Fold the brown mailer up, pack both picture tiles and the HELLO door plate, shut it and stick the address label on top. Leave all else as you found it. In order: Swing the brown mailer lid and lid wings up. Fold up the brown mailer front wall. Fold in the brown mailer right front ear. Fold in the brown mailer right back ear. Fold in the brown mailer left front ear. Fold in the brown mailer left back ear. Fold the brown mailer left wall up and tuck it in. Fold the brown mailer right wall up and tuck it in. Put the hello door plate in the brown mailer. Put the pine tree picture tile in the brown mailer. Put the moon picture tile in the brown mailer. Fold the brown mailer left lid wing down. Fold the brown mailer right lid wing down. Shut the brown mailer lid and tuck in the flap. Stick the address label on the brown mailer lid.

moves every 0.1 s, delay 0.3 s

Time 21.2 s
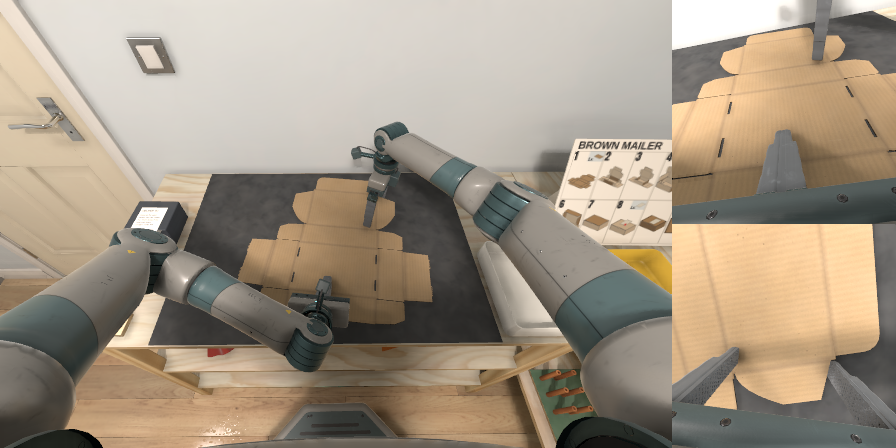C552 R530676404493600499540504591128e577596333 L494674342509562578599499489000e412611318 E499552

R496482495499503519500e525504490
R495477495499504519500
R494468492498506518500
R493459489498507516500
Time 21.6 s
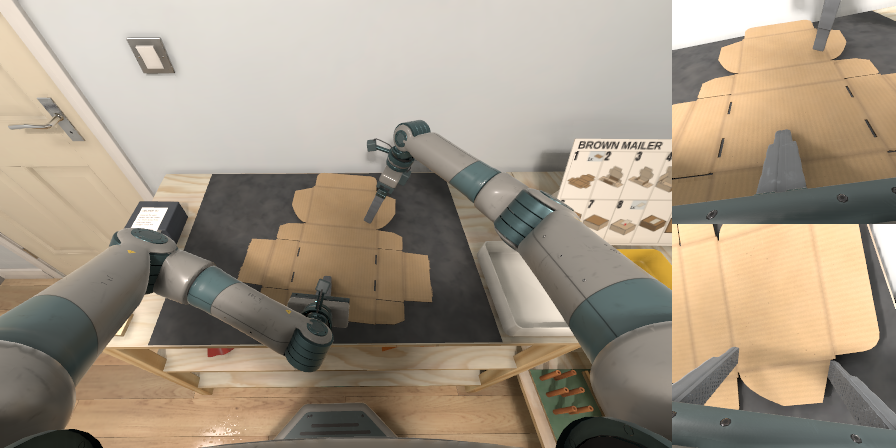C552 R530671404474597500541511591128e586598330 L494674342509562578599499489000e412611318 E499552

R493451482498505511500
R494447474498501506500
R495446464499497503500
R496449457501494501500
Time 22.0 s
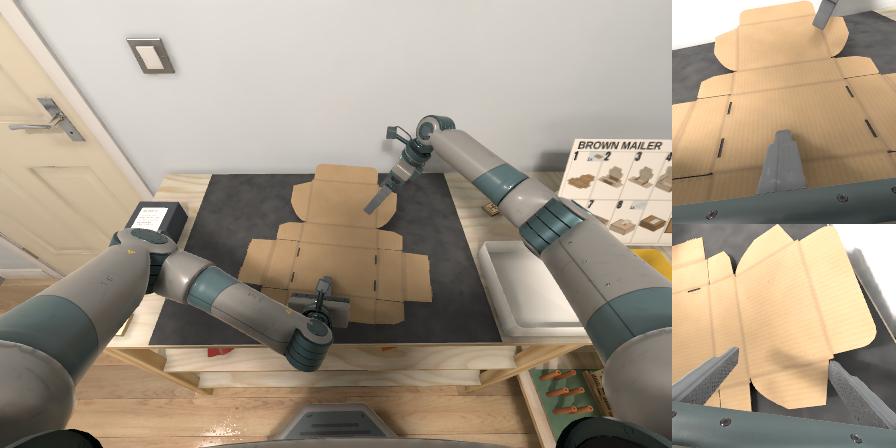C552 R529659403455589503544519588128e596599325 L494675342509562578599499489000e411611318 E499552

R497454450502492501500
R498460445503489500500
R499469439504487500500e531493483
R500477435505485499500
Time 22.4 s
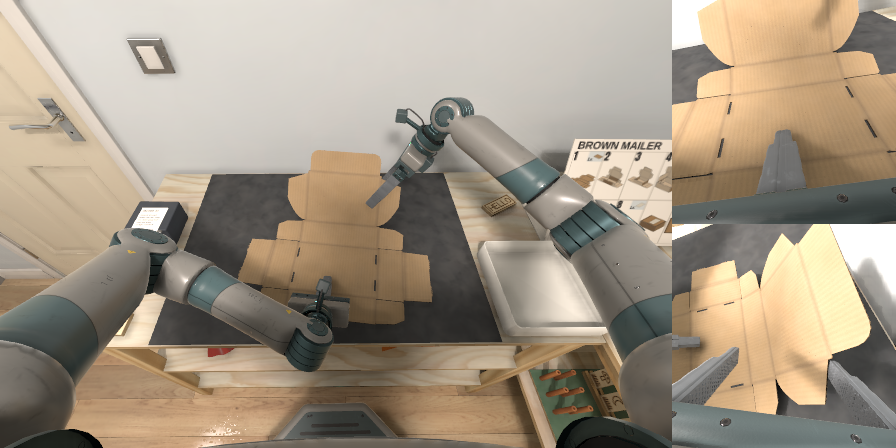C552 R528641391453588503541519589128e608597321 L494675342509562578599499489000e412611318 E499552

R500487432506484498500
R500495432506483497500
R497507434506483497500
R495519438506483497500
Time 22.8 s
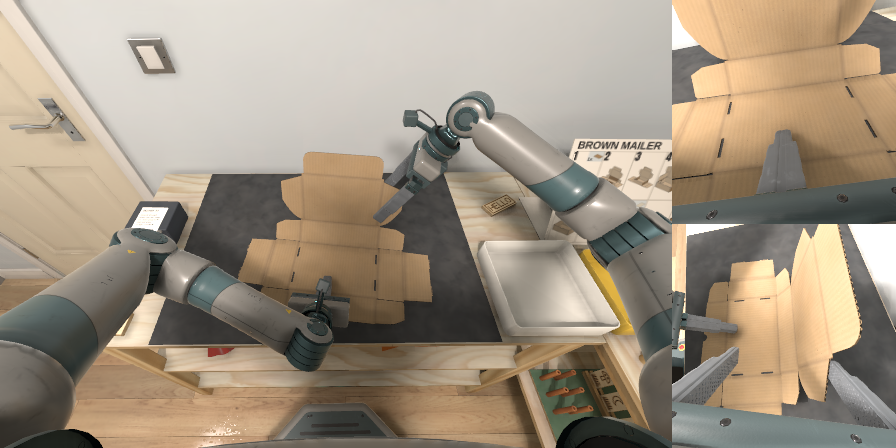C551 R528630370453588503527511595128e619594315 L494675342509561578599499489000e412611318 E499552

R493534445504486497500
R492545453503489498500
R494552462502493499500
R495554468501495500500
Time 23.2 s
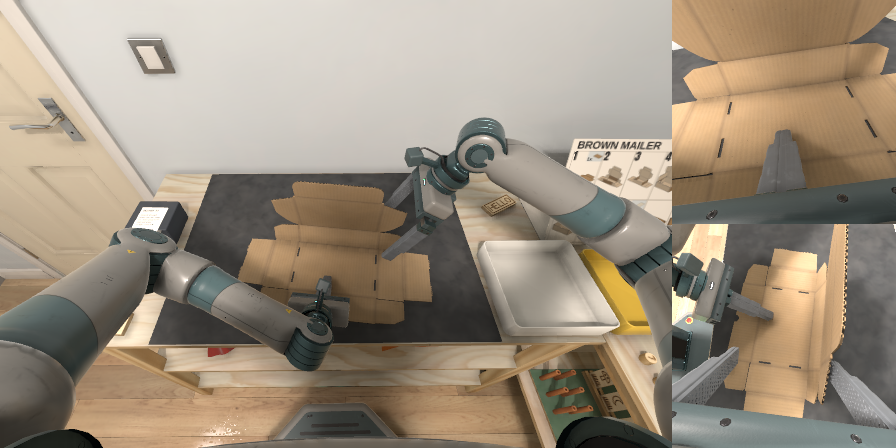C551 R528633348456590502508502600128e627596308 L494675342509561578599499489000e411611319 E499552

R497550476
R497542482
R498527491
hold
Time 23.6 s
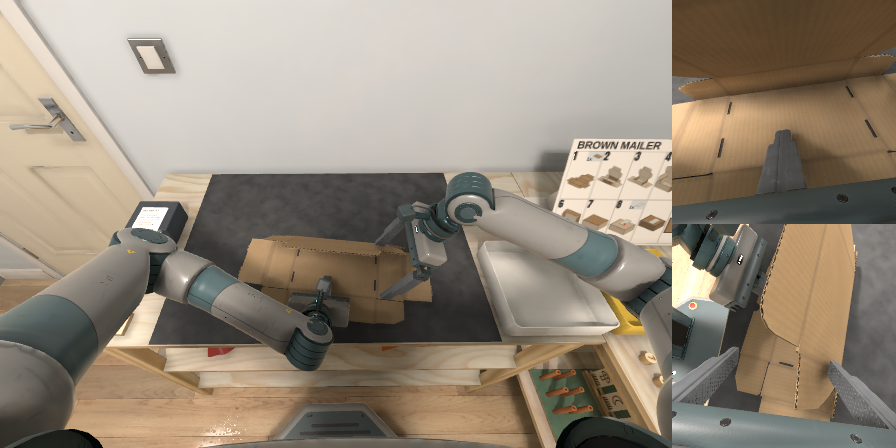C551 R526651335458591501499498600128e630604299 L494675343509561578599499489000e411611319 E499552

R499504499499500499500
hold
R500502500
hold
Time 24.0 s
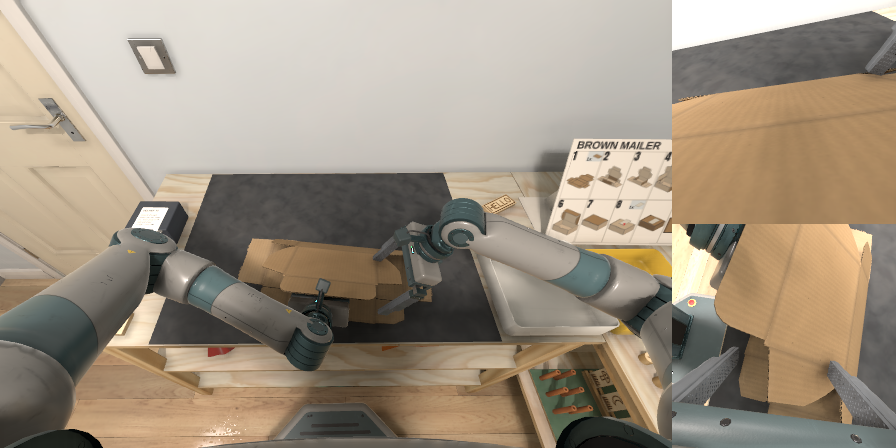C551 R526660331457590502499497600128e630609294 L494675343509561579599499489000e411611319 E499552

hold
R511493506498500500464
R523485511
R536479515498501499500
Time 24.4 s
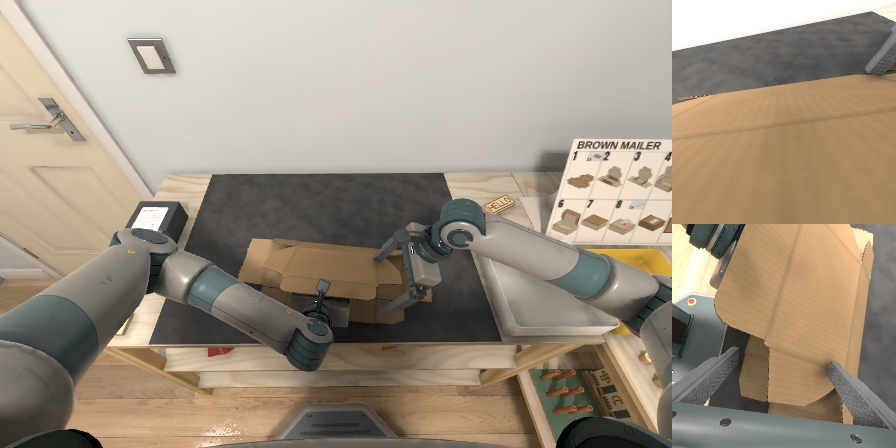C551 R526660331458591502499497600128e630609294 L494675343509561579599499489000e412611319 E499552

R541479513499501497500
R542486506499503493500
R536497495499504489500 L497511498
R514512480498507486500 L497500497495500501500e499493505
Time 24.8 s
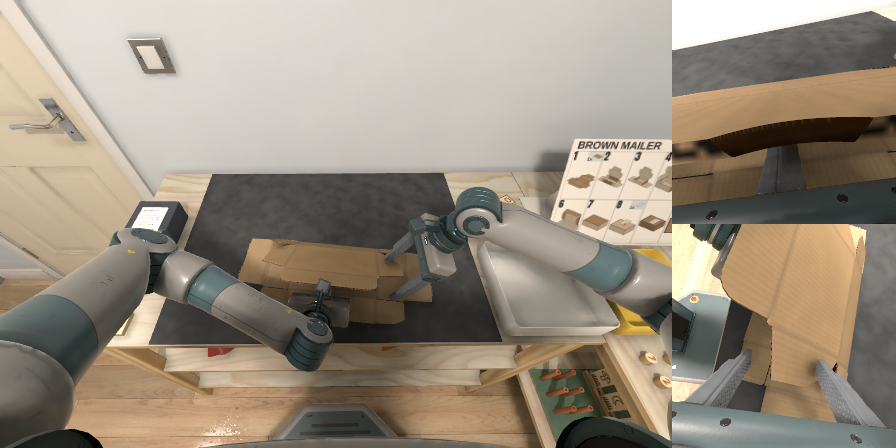C551 R534655335458591501499498600092e634604293 L494675342509561578599499489000e412611319 E499552

R489522471498509485500 L497489498493500499500
R466526473499508486500 L498489504486503495500
R454523481500505487500 L500492510479506489500e461462508
R449520489501503488500 L500499513472508485500e450453506
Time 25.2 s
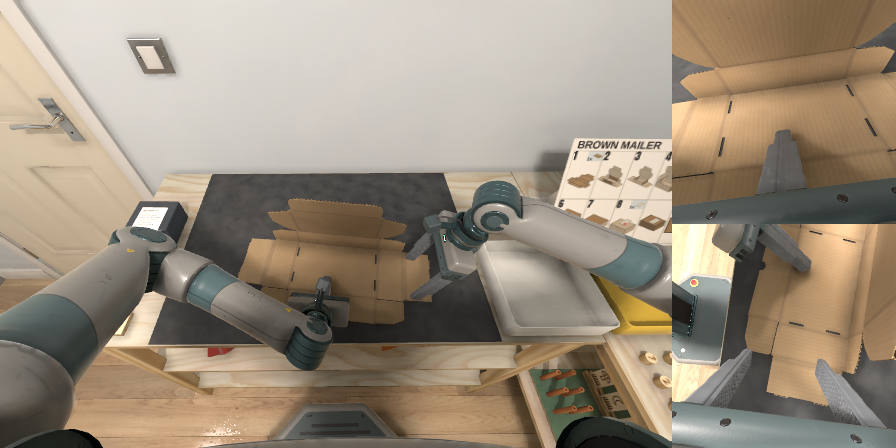C551 R544655332470595502505500600092e639598290 L493674341508564577599500489000e411611319 E499552

R448518494501502488500 L501501513469509483500e450450504
R448518496501502489500 L502501513468509482500e456449504
R450517497501502490500e433516532 L502499513469509482500e467448506
R460513497501501492500e448504529 L502497511473508484500e481449510
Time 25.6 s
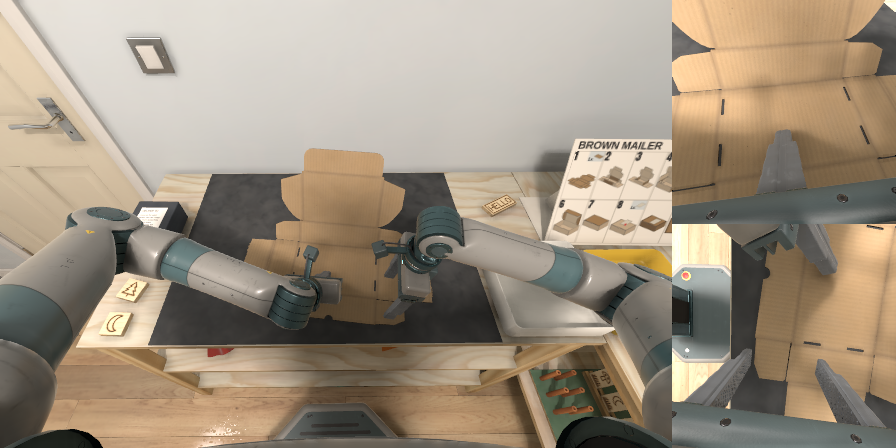C552 R529664325485599503511499599092e623611300 L494673345522579558598484485000e401600321 E499552

R471509499501501494500e463498522 L502496510478507486500e493454512
R480506498500501496500e473497516 L502496507482506489500e502459514
R484505498500500497500e479496513 L501497507484505490500e507466514
R490503498e488496509 L501497508485504492500e507479509
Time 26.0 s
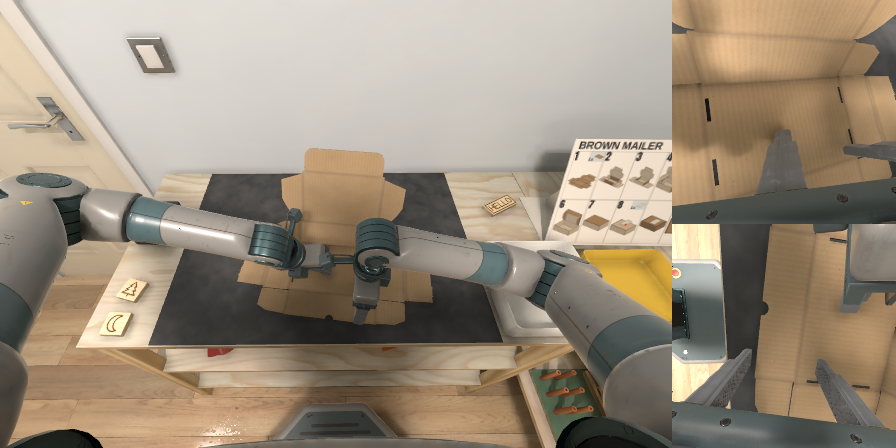C552 R513669324497600504513496599092e600617311 L495673349543587524590460485000e389583322 E499552

L501498509486503492500e503498502
L502498507487503493500e499517495
L502502502491503494500e498522493
L501504499
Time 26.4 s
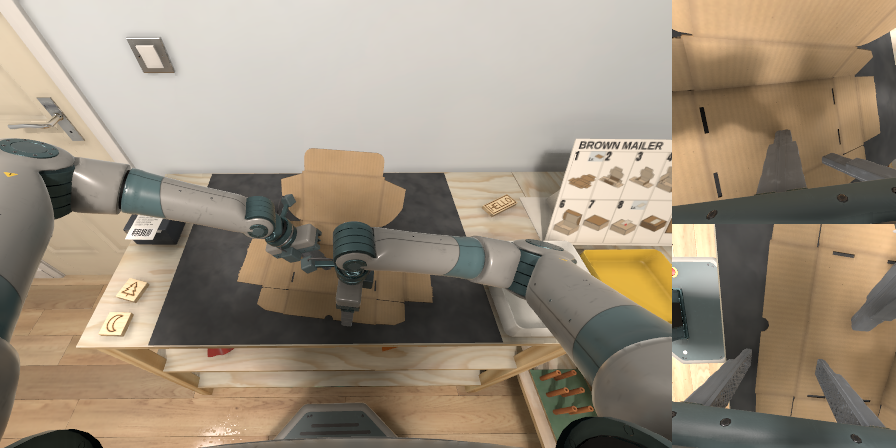C552 R508671324501600505513495599092e591616316 L495673352553584505584447489000e390571326 E499552

L500507498
L500508498
L501509498
L501509499
